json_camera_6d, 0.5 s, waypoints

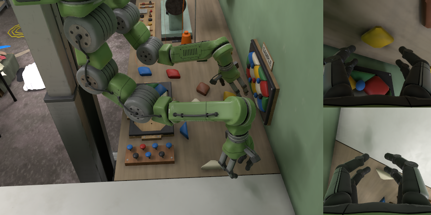R 251 198 994, 16 75 64, -86 43 -28, 34, tips 18 -25 147, 18 25 147, -18 25 147, -18 -25 147. L 320 -86 1336, 38 55 74, -46 -59 67, 100, tips 18 58 147, 18 -58 147, -18 -58 147, -18 57 147. Base. Camera 1704, -6 -73 -68
{"right": {"position": [0.251, 0.198, 0.994], "rotation": [0.484, 0.510, -0.711, -0.860, 0.425, -0.280], "gripper": 0.034, "thumb": [0.018, -0.025, 0.147], "index": [0.018, 0.025, 0.147], "middle": [-0.018, 0.025, 0.147], "ring": [-0.018, -0.025, 0.147]}, "left": {"position": [0.320, -0.086, 1.336], "rotation": [-0.803, 0.595, -0.026, -0.457, -0.587, 0.668], "gripper": 0.100, "thumb": [0.018, 0.058, 0.147], "index": [0.018, -0.058, 0.147], "middle": [-0.018, -0.058, 0.147], "ring": [-0.018, 0.057, 0.147]}, "base": [0.000, 0.000, 0.000]}

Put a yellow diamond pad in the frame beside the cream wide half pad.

{"right": {"position": [0.251, 0.198, 0.994], "rotation": [0.484, 0.510, -0.711, -0.860, 0.425, -0.280], "gripper": 0.035, "thumb": [0.018, -0.026, 0.147], "index": [0.018, 0.026, 0.147], "middle": [-0.018, 0.024, 0.147], "ring": [-0.018, -0.025, 0.147]}, "left": {"position": [0.323, -0.069, 1.351], "rotation": [-0.813, 0.582, 0.000, -0.426, -0.596, 0.681], "gripper": 0.100, "thumb": [0.018, 0.058, 0.147], "index": [0.018, -0.058, 0.147], "middle": [-0.018, -0.058, 0.147], "ring": [-0.018, 0.058, 0.147]}, "base": [0.000, 0.000, 0.000]}
